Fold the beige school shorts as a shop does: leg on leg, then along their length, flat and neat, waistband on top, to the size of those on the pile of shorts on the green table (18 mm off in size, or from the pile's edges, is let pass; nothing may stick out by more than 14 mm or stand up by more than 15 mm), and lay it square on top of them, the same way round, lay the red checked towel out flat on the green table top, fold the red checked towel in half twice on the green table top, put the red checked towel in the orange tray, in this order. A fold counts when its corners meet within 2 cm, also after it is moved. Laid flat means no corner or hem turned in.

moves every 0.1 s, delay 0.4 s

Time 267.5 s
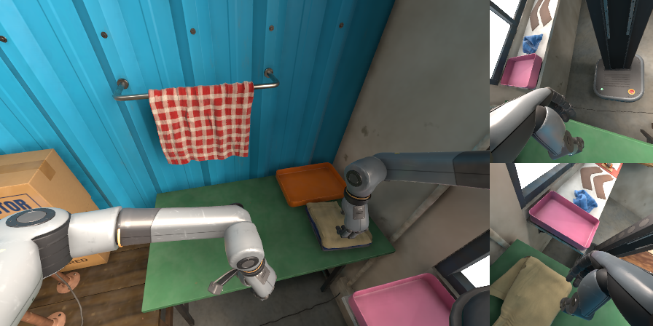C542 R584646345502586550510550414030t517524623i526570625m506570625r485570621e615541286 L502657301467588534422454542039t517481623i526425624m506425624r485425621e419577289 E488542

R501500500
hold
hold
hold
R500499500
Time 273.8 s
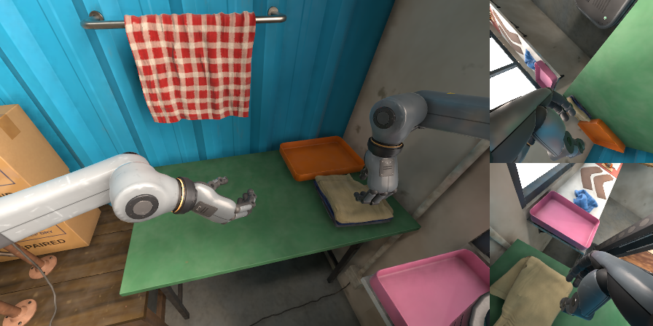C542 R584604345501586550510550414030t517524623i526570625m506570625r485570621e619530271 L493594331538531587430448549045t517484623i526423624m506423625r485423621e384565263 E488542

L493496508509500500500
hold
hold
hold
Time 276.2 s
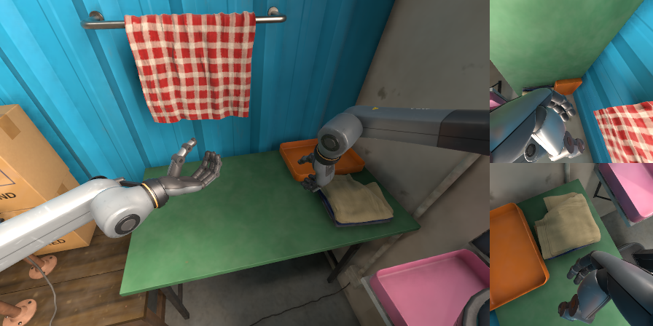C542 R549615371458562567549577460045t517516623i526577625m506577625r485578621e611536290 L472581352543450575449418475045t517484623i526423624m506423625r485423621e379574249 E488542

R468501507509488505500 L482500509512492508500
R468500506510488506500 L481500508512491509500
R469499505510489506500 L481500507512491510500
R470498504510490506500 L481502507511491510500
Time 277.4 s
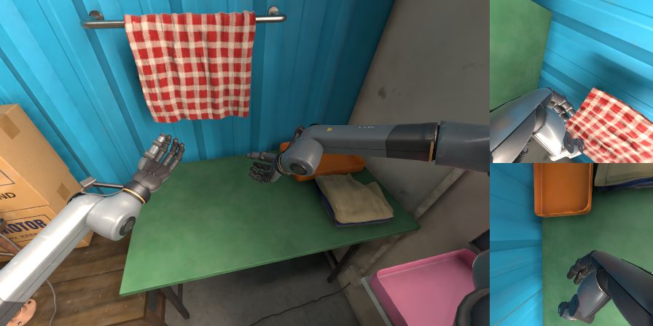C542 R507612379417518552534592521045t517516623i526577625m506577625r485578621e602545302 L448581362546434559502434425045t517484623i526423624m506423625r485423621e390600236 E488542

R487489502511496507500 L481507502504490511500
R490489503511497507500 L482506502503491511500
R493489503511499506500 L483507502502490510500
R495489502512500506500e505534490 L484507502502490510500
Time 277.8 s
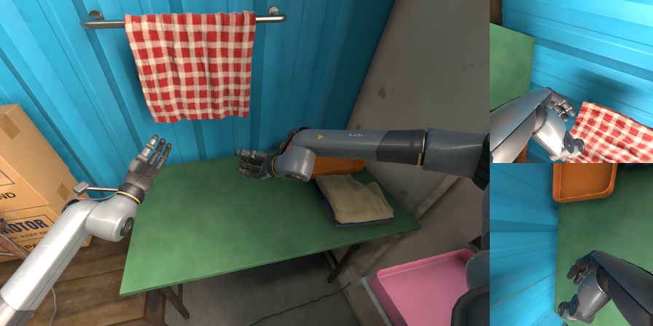C542 R498608379411502546522589540045t517516623i526577625m506577625r485578621e601549304 L440584364548437561526444421045t517484623i526423624m506423625r485423621e397607233 E488542

R498489503512500506500e505538487 L484508501502491510500
R501490503511501505500e504540484 L485507500501492510500e507506498
R503490504511502505500e502540483 L486507500500492509500e506504499
R505491504511503505500e500539481 L491505500500495505500e505503499
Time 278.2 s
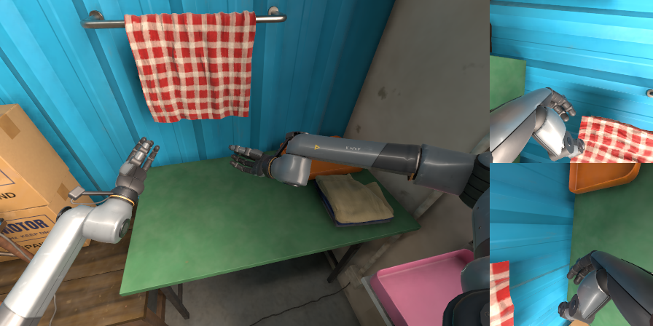C542 R494602380410485542512583555045t517516623i526577625m506577625r485578621e602559302 L432587365549442565546453424045t517484623i526423624m506423625r485423621e402612230 E488542

R508492503511503505500e498539479 Le503502500
R510492503510504504500e495540477
R512494503510505503500e492540476
R513495503510505503500e490537476
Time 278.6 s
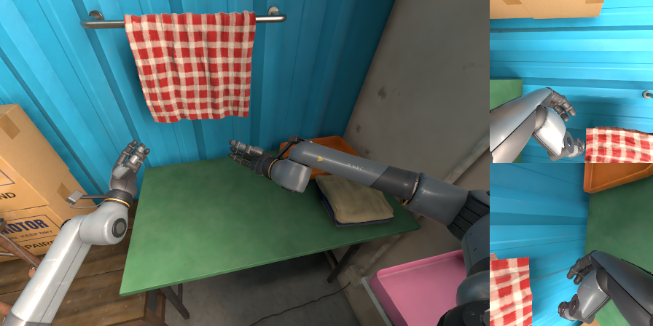C542 R495597382412472539507573568045t517516623i526577625m506577625r485578621e603575296 L425591365549448570560461430045t517484623i526423624m506423625r485423621e406615229 E488542

R514496502509505503500e489534476
R515497502509506503500e488530477
R517498502509506502500e487526478
R518499502508506501500
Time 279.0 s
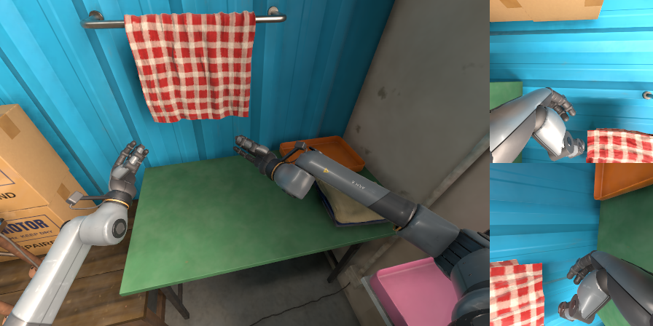C542 R500594383416462539509562578045t517516623i526577625m506577625r485578621e601591287 L425591365549448570561462430045t517484623i526423624m506423625r485423621e406615229 E488542

R518500501508506501500
R518500500508507501500
R519501500507507500500
R519503499506507500500
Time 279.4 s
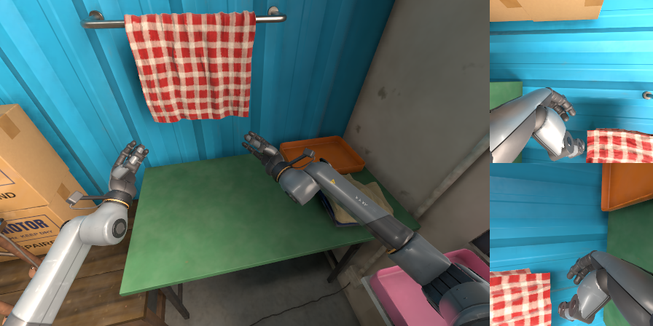C542 R507593384421454541514551585045t517516623i526577625m506577625r485578621e597604277 L425591365549448570560462430045t517484623i526423624m506423625r485423621e406615229 E488542

R517503499505506500500
R511502499503504500500
hold
hold
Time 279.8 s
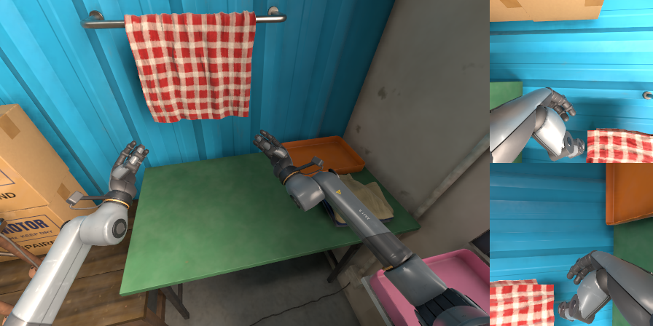C542 R516593384425450543523541588045t517516623i526577625m506577625r485578621e593611269 L425591365549448570560462430045t517484623i526423624m506423625r485423621e406615229 E488542

hold
hold
hold
R499499500
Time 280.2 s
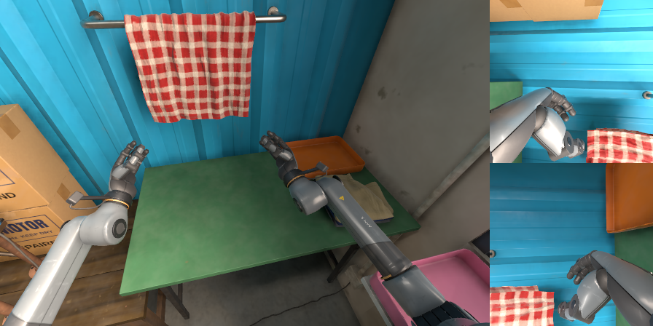C542 R520594384427448545527538588045t517516623i526577625m506577625r485578621e590615265 L425591365549448570561462430045t517484623i526423624m506423625r485423621e406615229 E488542

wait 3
R495497503 L503497505
R491494507 L505493510
R488492510 L507491514
R486491511 L509490517
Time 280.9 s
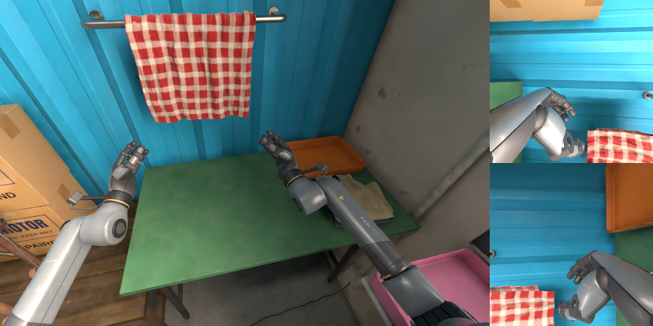C542 R519594384427448545527538588045t517516623i526577625m506577625r485578621e590615265 L425591365549448570560462430045t517484623i526423624m506423625r485423621e406615229 E488542

R484489512 L510490518
R483488512 L510488519
R483488512 L510488519
R484488513e483500516 L511488519
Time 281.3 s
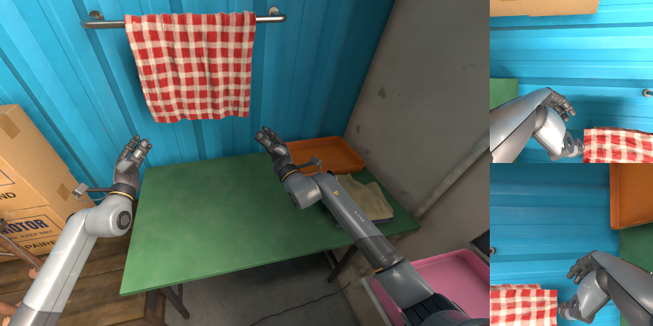C542 R515591387427448545527538588045t517516623i526577625m506577625r485578621e587615268 L428588370549448570560462430045t517484623i526423624m506423625r485423621e408616233 E488542

R485489512e482500514 L510489518
R486490511e483500513 L509490517
R487491509e486500511 L508491514
R490492507e488500509 L506493511
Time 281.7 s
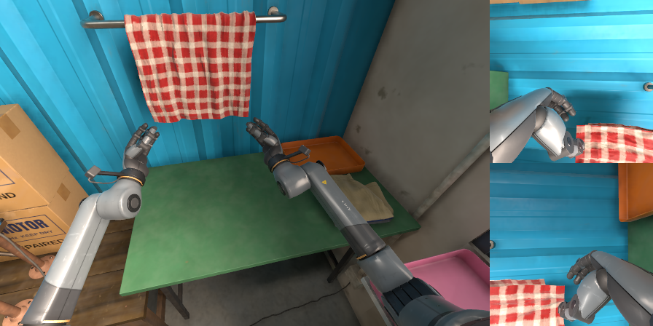C542 R508586393427448544527538589045t517516623i526577625m506577625r485578621e581615275 L433583379549448570560462430045t517484623i526423624m506423625r485423621e413617242 E488542

R495495504e493499505 L504495506
Re497500502
hold
hold
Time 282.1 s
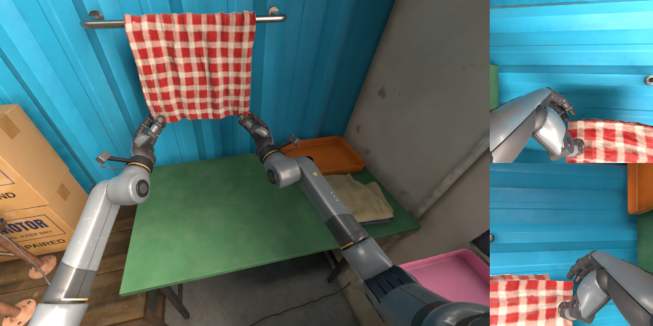C542 R502581398427448545527538588045t517516623i526577625m506577625r485578621e574615281 L436578386549448570560462430045t517484623i526423624m506423625r485423621e418616250 E488542

R500500500
hold
hold
R501501500 L500500500
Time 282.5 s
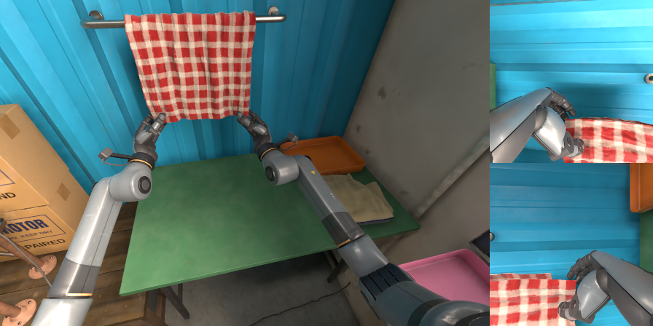C542 R501581398427448545527538588045t517516623i526577625m506577625r485578621e572615282 L437578387549448570561462430045t517484623i526423624m506423625r485423621e419616252 E488542

hold
R500500500
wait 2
Rt500505500i499494500m500494500r500495500 Lt500495500i500504500m500505500r500505500
R500499500 L501500500
R501498499t500505500i499494500m500494500r500495500 Lt500495500i500505500m500505500r500505500
R501498499t500504500i499494500m500494500r500495500 L501500501t500496500i500504500m500505500r500505500
R501498500t500504500i499494500m500494500r500495500 Lt500496500i500504500m500505500r500505500
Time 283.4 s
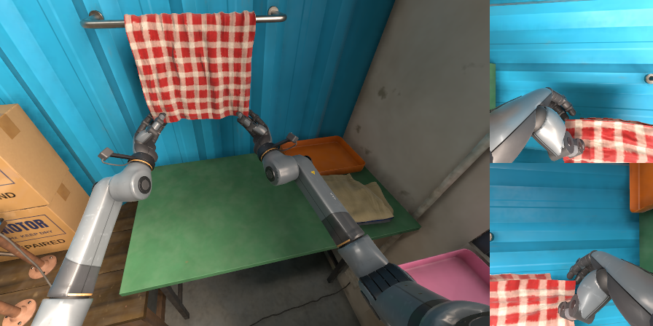C542 R501581398427448545527538588045t517516623i526577625m506577625r485578621e572615282 L437578387549448570561462430045t517484623i526423624m506423625r485423621e419616252 E488542

Rt500504500i499494499m500494499r500495500 L501500500i500504500m500505500r500505500
Rt500504500i499494499m500494499r500495500 L501500500t500496500i500504500m500505500r500505500
Rt500504500i499495500m500494500r500495500 Lt500496500i500504500m500505500r500505500
Rt500504500r500495500 Lt500496500i500504500m500505500r500505500
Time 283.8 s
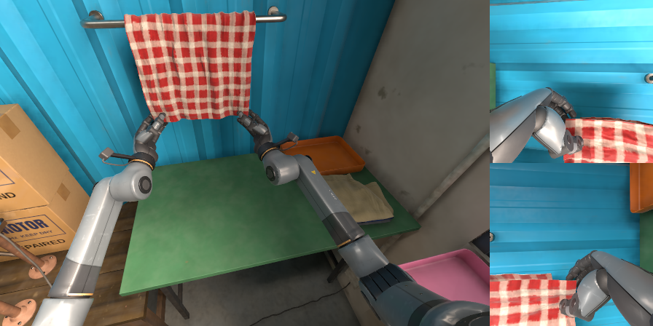C542 R501580398427448545527538588032t517522623i526570625m506570625r485572621e573615282 L437578387549448570561462430034t517478623i526428624m506429625r485429621e419616252 E488542

Rt500504500i500496500m500495500r500495500 Lt500496500i500504500m500505500r500505500
Rt500505500i500495500m500494500r500495500 Lt500496500i500504500m500505500r500505500
Rt500505500i500495500m500494500r500495500 Lt500496500i500504500m500505500r500505500
Rt500505500i500495500m500495500r500495500 Lt500496500i500504500m500505500r500505500
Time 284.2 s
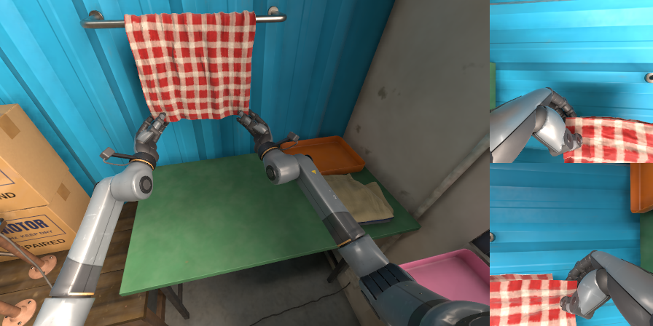C542 R502580398427448545527538588019t517526624i525562624m506562624r486565621e573615282 L438578387549448570560462430024t517474624i525433624m506435625r486435621e420616253 E488542

Rt500505500i499494500m500494500r500495500 Lt500495500i500504500m500505500r500505500
Rt500505500i499494500m500494500r500495500 Lt500495500i500504500m500505500r500505500
Rt500505500i499494499m500495499r500494500 Lt500495500i500505500m500505500r500505500
Rt500505500i500495499r501494500 Lt500495500i500505500m500505500r500505500
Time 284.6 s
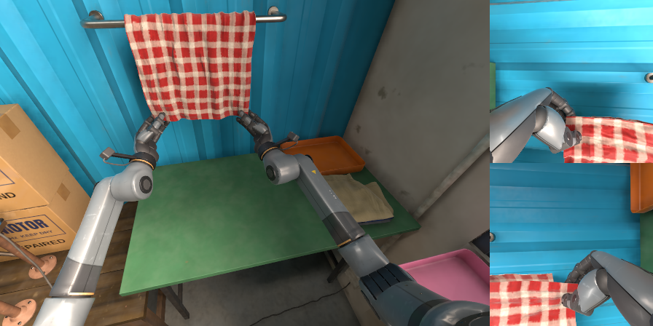C542 R502580398427448545527538588008t517531624i524557625m506555625r486559621e573615282 L438578387549448570560462430013t517469624i525438624m506441625r486441621e420616253 E488542

Rt500507499r500495500 Lt500495500i500505500m500505500r500505500
Rt501508498i500496499m500497499 Lt500495500i500505500
Rt502520493i499488496m500493497 Lt500493500i499506500m500504499
Rt504531486i498481492m500490495 Lt500497499i499506499
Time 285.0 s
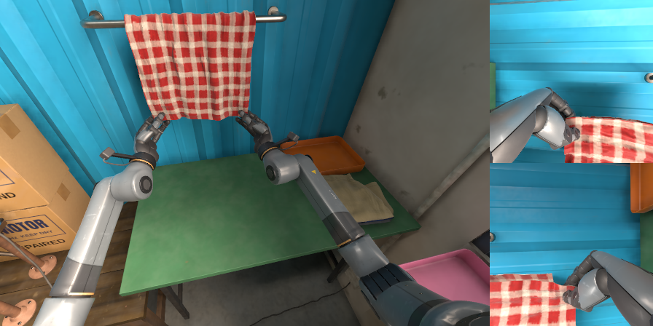C542 R502580398427448545527538588000t517535624i524552625m506549625r487553621e573615282 L438578387549448570561462430002t517464624i524443625m506447625r487447621e420616253 E488542

Rt505535483i498480490m500489494 Lt500488496i499506498m500506497
Lt502476491i499513495m500509495
Ri498480490 Lt504464483i498519491m500512493
Lt505462482i498520491m500513493
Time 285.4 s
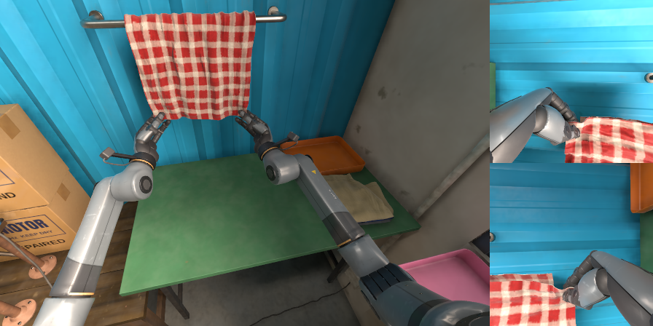C542 R502580398427448545527538588000t517537624i524551625m506549625r487548621e573615282 L438578387549448570561462430000t517462625i524447625m506449626r487452621e420616253 E488542

hold
hold
hold
hold
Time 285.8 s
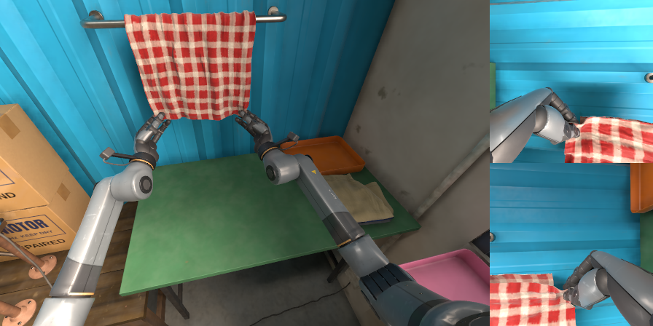C542 R502580398427448545527538588000t516539624i524550625m506548625r487548621e573615282 L438578387549448570561462430000t517462625i524449625m506449626r487452621e420616253 E488542

Li498520490
hold
hold
hold
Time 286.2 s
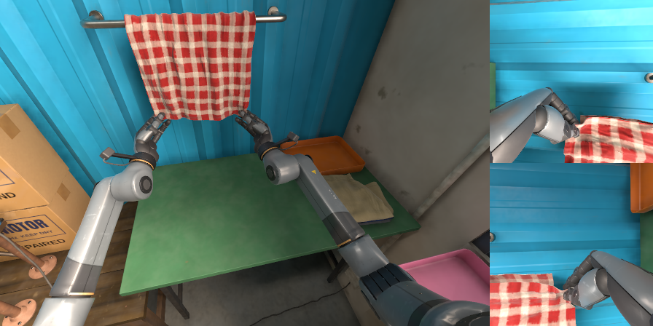C542 R502580398427448545527538588000t516539624i524550625m506548625r487548621e573615282 L438578387549448570560462430000t516461625i524449625m506449626r487452621e420616253 E488542

hold
R500499498 L500499499
R501495493498500499500e496505493 L501499493498500499500
R503490487495500499500e492510486 L502498486495500499500e521512488
R504489483493499499500e489512482 L503494481493500499500e528515486
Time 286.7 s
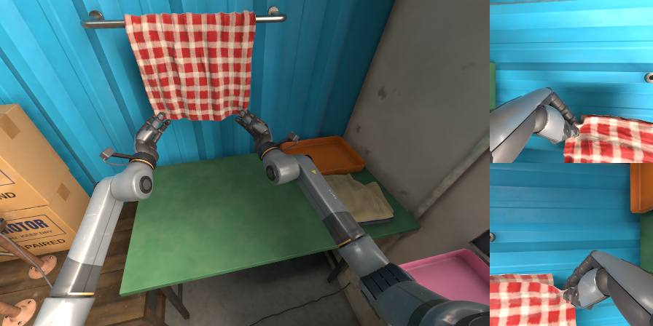C542 R502580398427448545527538588000t516539624i524550625m506548625r487548621e573615282 L438578387549448570561462430000t516460625i524449625m506449626r487452621e420616253 E488542

R505489481493500498500e487512481 L504491479492500498500e528512487
R505490480492500498500e486511481 L504491478492499498500
R505490479491500498500e488509483 L503491477491500498500
R505489478490500498500e495505487 L503489476490500498500e514505490
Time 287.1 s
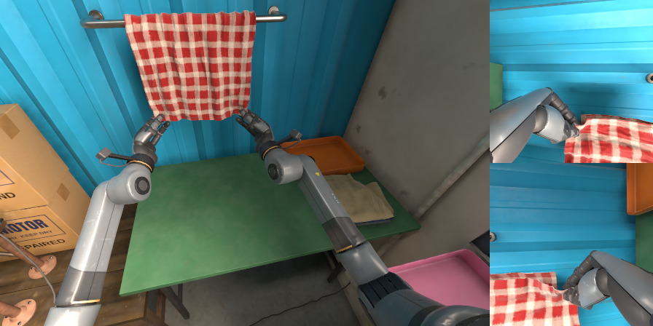C542 R502578395427451547528542586000t516539624i524550625m506548625r487548621e571617278 L438577383548452573560458432000t516460625i524449625m506449626r487452621e424618250 E488542

R505488476490500498500e502502492 L504488475490500498500e503502492
R506488475489500497500e503501495 L504487473489500498500e492501493
R506487475488500497500e500501498 L505487473489500498500e481498496
R506487474488500497500e503499502 L505486473488500497500e474495499
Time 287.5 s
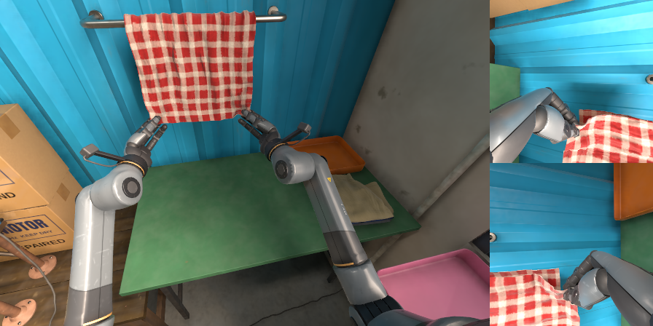C542 R504574386425460553529553580000t516539624i524550625m506548625r487548621e565622270 L440574373547460579559447439000t517460625i524449625m506449626r487452621e436623244 E488542

R505487474488499497500e514494510 L505486473488500497500e471493504
R506486474488499497500e514492515 L506486472487501497500e479492509
R507485474487500497500 L507486473487501497500e481490514
R506485473487500497500e505489523 L507484473487501498500e472484519
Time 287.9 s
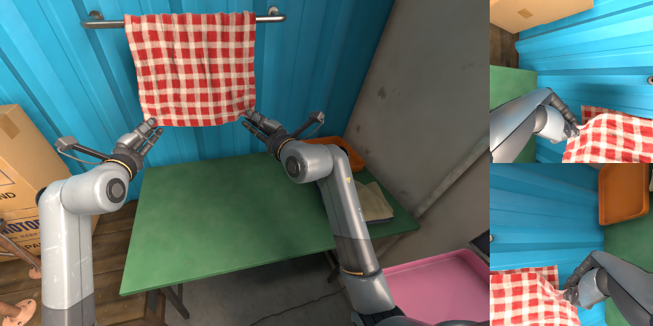C542 R507569375424473559531564570000t516539624i524550625m506548625r487548621e565623268 L442569362545473585557436449000t517460625i524449625m506449626r487452621e433624241 E488542

R504485473487500496500e515482530 L505484473486500498500e465478523
R504484473486500496500e523474536 L505484474486500498500e465472526
R506484474486500496500e524468538 L506484475486501498500e467468527
R507484474486500496500e521464537 L507484474486501498500e469464528
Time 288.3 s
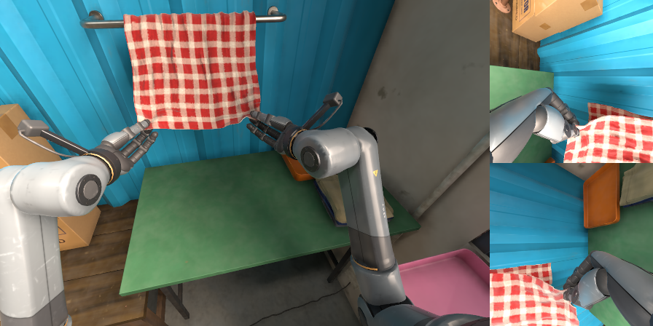C542 R510563363423487563534575556000t517539624i524550625m506547625r487548621e569620272 L444563349544487589554425462000t517460625i524449625m506449626r487452621e423620244 E488542

R506484475486500496500e518461536 L506484474486500498500e473461528
R505484476487500495500e516459533 L505483476486500498500e475458526
R504484476487500496500e519453529 L506483477486501498500e467447517
R504485477487499496500e528445522 L506484477487501498500e460438507
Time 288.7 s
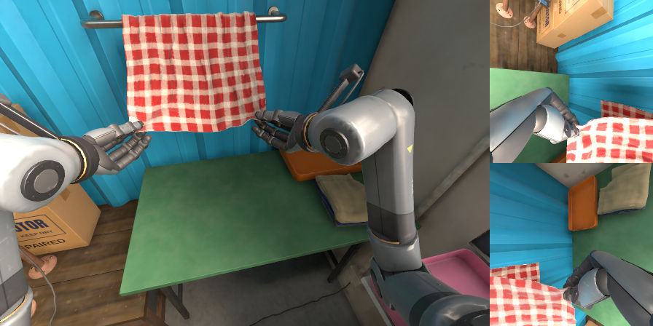C542 R512557351424504565539583540000t517539624i524550625m506547624r487548621e578610286 L446557337544505590552417479000t517461625i524449625m506449626r487452621e409609254 E488542

R505485478487499496500e531441515 L505484477487501498500e465439500
R505485478487500497500e525444509 L505485478487501498500e476446498
R505485479487500497500e519450505 L505485479487500498500e483452498
R504485481488500497500e514456502 L504486481488500497500e488457496
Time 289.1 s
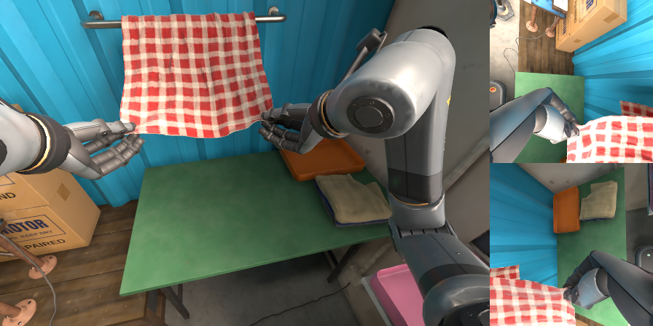C542 R514551340425521563544587523000t517539624i524550625m506547624r487548621e586593300 L448550326543522588549413497000t517461625i524449625m506449626r487452621e396590264 E488542

R504486483489500497500e510461500 L504486482488501497500e492463496
R504487484489500497500e508466499 L504486483489501498500e496468497
R504487485490500498500e506470497 L504487484490500498500e495471497
R503488486491500498500 L503489486491500498500
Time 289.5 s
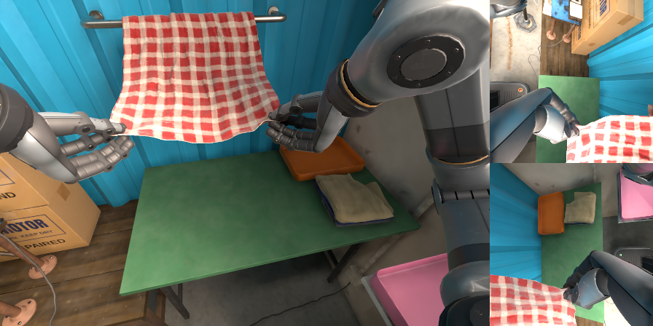C542 R517545330427536558548587507000t517539624i524550625m506547624r487548621e597569305 L450545316543536583547413514000t517461625i524449625m506449626r487452621e384566264 E488542

R502490487491500498500e503477497 L503490487491500498500e498480496
R502491489492500498500e505479495 L503492489492501499500e497479493
R502492490494500499500e503484496 L502493490494500499500e498483493
R501496494497500499500e502492498 L501495494497500499500
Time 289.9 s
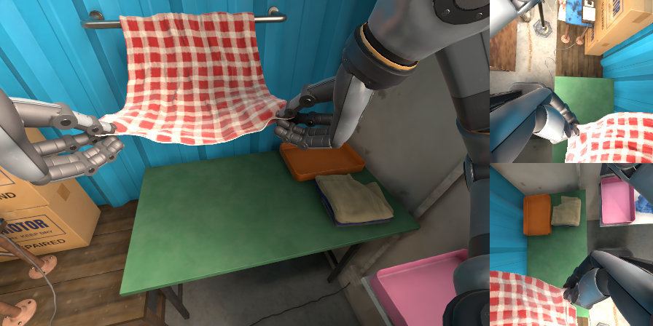C542 R518540322429547552552585493000t517539624i524550625m506546624r487548621e601554304 L451540309544548576544415528000t517461625i524449625m506449626r487452621e382552262 E488542

hold
hold
hold
hold
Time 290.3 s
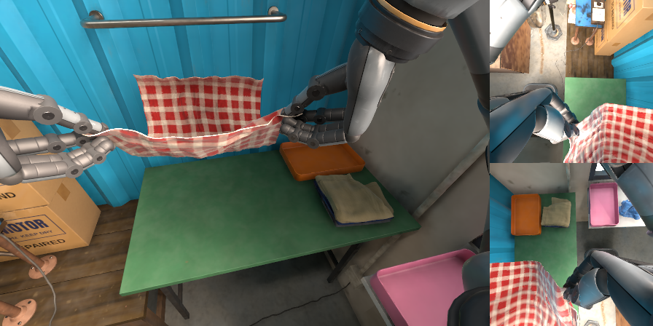C542 R519536317430554547554583484000t517539624i524550625m506546624r487548621e602545303 L453536304545554571543417537000t517461625i524449625m506449626r487452621e381543260 E488542

R500499499
hold
hold
L500500500
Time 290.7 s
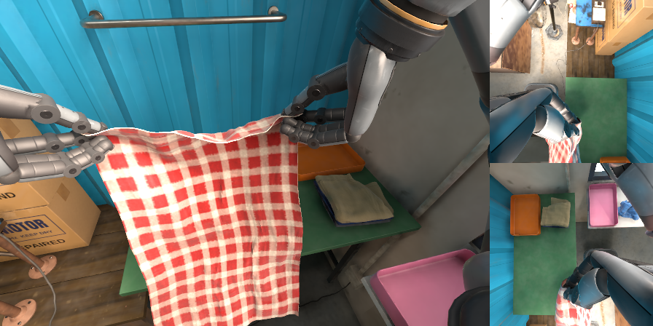C542 R519537317430555546554583484000t517539624i524550625m506546624r487548621e602545302 L453536304545555571543417537000t517461625i524449625m506449626r487452621e381543260 E488542

hold
hold
hold
hold
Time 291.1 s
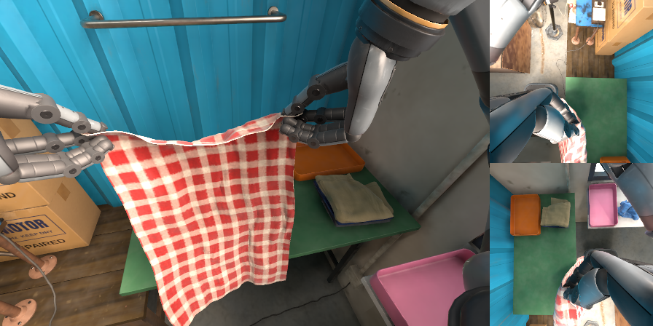C542 R519536317430555546554583484000t517539624i524550625m506546624r487548621e602545303 L453536304545554571543417537000t517461625i524449625m506449626r487452621e381543260 E488542

hold
hold
hold
hold
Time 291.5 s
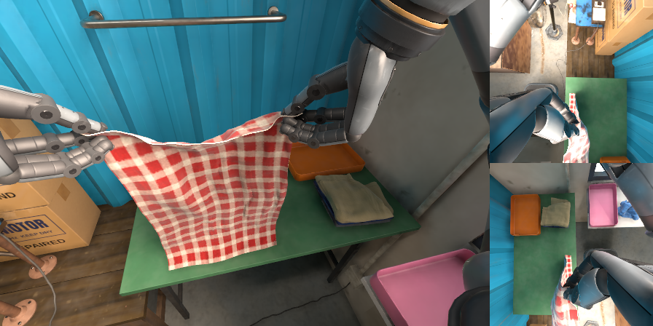C542 R519536317430555546554583484000t517539624i524550625m506546624r487548621e602545303 L453536304545554571543417537000t517461625i524449625m506449626r487452621e381543260 E488542

hold
hold
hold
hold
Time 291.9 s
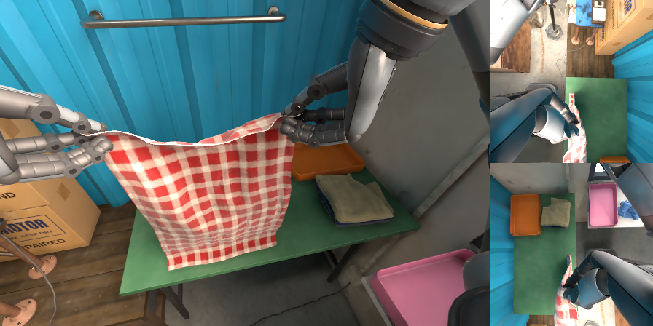C542 R519536317430555546554583484000t517539624i524550625m506546624r487548621e602545302 L453536304545554571543417537000t517461625i524449625m506449626r487452621e381543260 E488542

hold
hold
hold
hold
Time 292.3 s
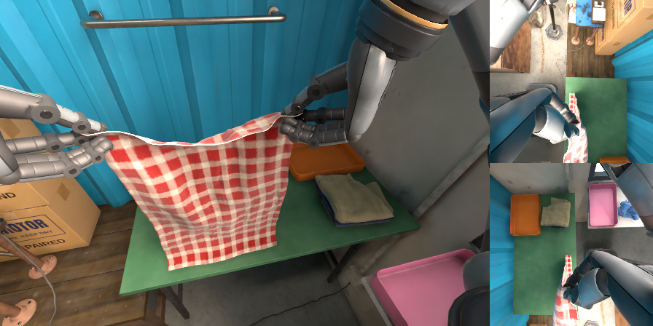C542 R519536317430555546554583484000t517539624i524550625m506546624r487548621e602545302 L453536304545554571543417537000t517461625i524449625m506449626r487452621e381543260 E488542

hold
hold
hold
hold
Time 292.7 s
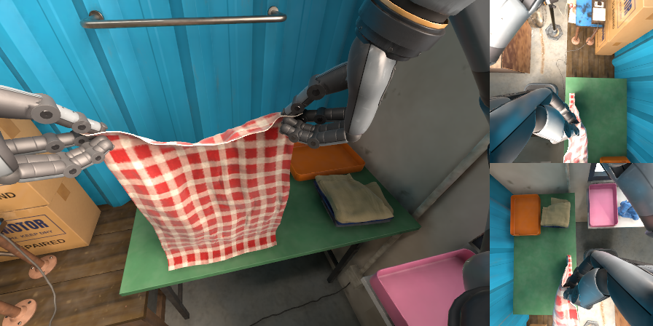C542 R519536317430555546554583484000t517539624i524550625m506546624r487548621e602545303 L453536304545554571543417537000t517461625i524449625m506449626r487452621e381543260 E488542

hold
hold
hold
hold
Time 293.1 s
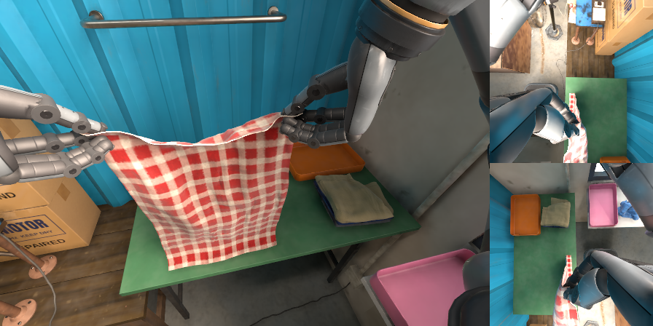C542 R519536317430555546554583484000t517539624i524550625m506546624r487548621e602545303 L453536304545554571543417537000t517461625i524449625m506449626r487452621e381543260 E488542

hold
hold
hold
R500496500e500496500 L500496500e501496501
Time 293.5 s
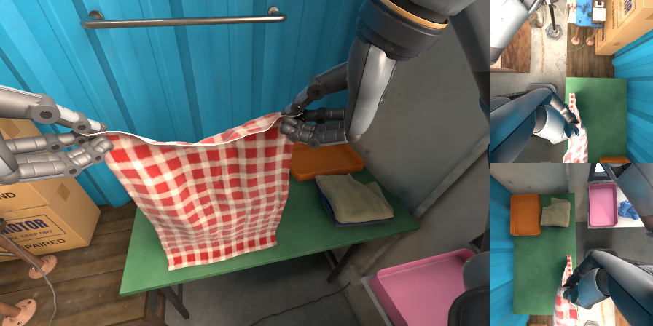C542 R519536317430555546554583484000t517539624i524550625m506546624r487548621e602545303 L453536304545554571543417537000t517461625i524449625m506449626r487452621e381543260 E488542

R500489500e500489500 L500488500e500488501
R500481499e501481499 L500481499e500480500
R500476499e500477500 L500477499e500476500
R500475499499500500500e499476500 L500475499e501475501
R500477500e500477500 L500476500e501476501
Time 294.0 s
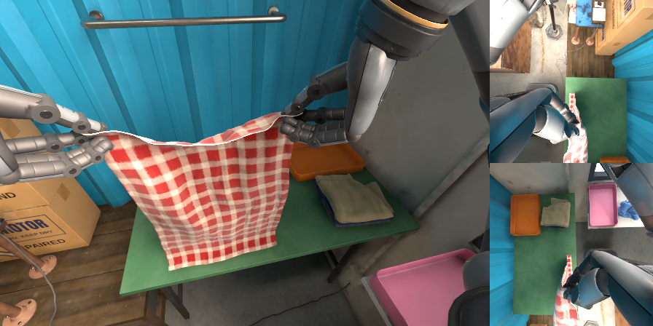C542 R519536317430555546554583484000t517539624i524550625m506546624r487548621e602544303 L453536304545555571543417537000t517461625i524449625m506449626r487452621e381543260 E488542

R500482501e501481499 L500483500e499481499
R500490500 L500491500e499489498
hold
hold
